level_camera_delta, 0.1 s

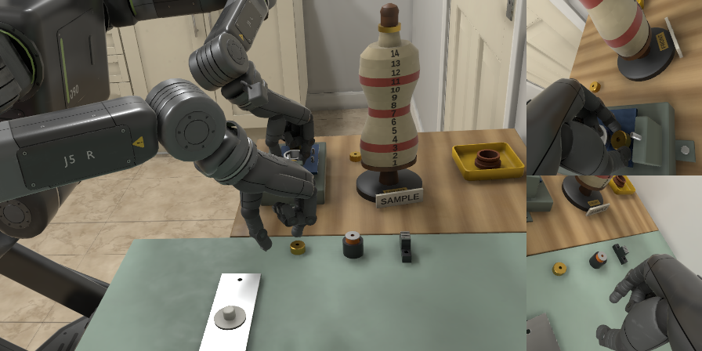R -20 415 600, 0 100 1, 88 0 48, 17, tips 15 24 124, 15 70 126, 7 43 74, -10 41 66, -22 39 60. L 5 458 880, 0 100 0, -91 0 -41, 10, tips 15 -28 124, 15 -61 125, 6 -43 74, -10 -40 66, -21 -39 59. Base. Camera 518, -5 48 88, 99 10 0

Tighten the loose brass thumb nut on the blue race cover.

R500500500t500500500i500500500m500500500r500500500l500500500 L499500500500564500490t500491498i501508497m500500497r500500497l501500497 B500500500
